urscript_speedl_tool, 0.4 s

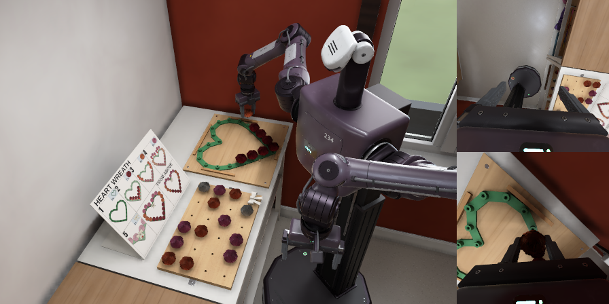R 50 1129 1514, 0 100 0, 89 0 45, 49. L 165 828 509, 0 100 0, -97 0 25, 110. Base. Camera 1213, -3 67 74, 100 4 0

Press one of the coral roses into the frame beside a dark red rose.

speedl(in_tool([0.003, -0.002, 0.090, 0.00, 0.00, 0.00]), a=5) # right
rq_move(175) # right
speedl(in_tool([0.000, 0.000, 0.000, 0.00, 0.00, 0.00]), a=5) # left
rq_move(0) # left
set_base([0.000, 0.000, 0.000])
